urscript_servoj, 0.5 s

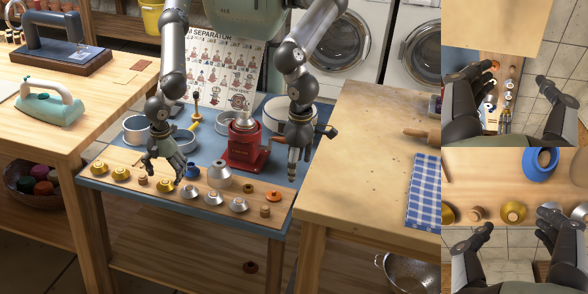R joints 87 -15 -140 22 -62 44 45, 690 -38 62, -1 2 -100, -9 100 2, 75, tips 0 -47 145, 23 46 146, 0 46 147, -23 45 146. L joints 109 23 -137 48 -71 39 -62, 688 364 205, 0 0 -100, 100 6 0, 76, tips 0 48 144, 23 -46 147, 0 -47 146, -23 -46 146. Torso joints 682. Base. Camera 1735 573 1010, -76 -31 -58, -37 93 -1
servoj([1.5161, -0.2613, -2.4472, 0.3835, -1.0792, 0.7644, 0.7850]) # right
rq_move(102) # right
set_thumb([0.000, -0.047, 0.145]) # right
set_index([0.023, 0.046, 0.146]) # right
set_middle([0.000, 0.046, 0.147]) # right
set_ring([-0.023, 0.045, 0.146]) # right
servoj([1.9020, 0.4004, -2.3979, 0.8385, -1.2401, 0.6790, -1.0838]) # left
rq_move(100) # left
set_thumb([0.000, 0.048, 0.144]) # left
set_index([0.023, -0.046, 0.147]) # left
set_middle([0.000, -0.047, 0.146]) # left
set_ring([-0.023, -0.046, 0.146]) # left
set_torso([0.682])
set_base([0.000, 0.000, 0.0000])

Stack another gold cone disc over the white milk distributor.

servoj([1.4821, -0.2577, -2.5272, 0.4118, -0.9601, 0.7816, 0.8870]) # right
rq_move(112) # right
set_thumb([0.000, -0.045, 0.145]) # right
set_index([0.023, 0.044, 0.146]) # right
set_middle([0.000, 0.045, 0.147]) # right
set_ring([-0.023, 0.043, 0.146]) # right
servoj([1.9001, 0.3990, -2.3991, 0.8356, -1.2394, 0.6806, -1.0844]) # left
rq_move(101) # left
set_thumb([0.000, 0.047, 0.144]) # left
set_index([0.023, -0.046, 0.146]) # left
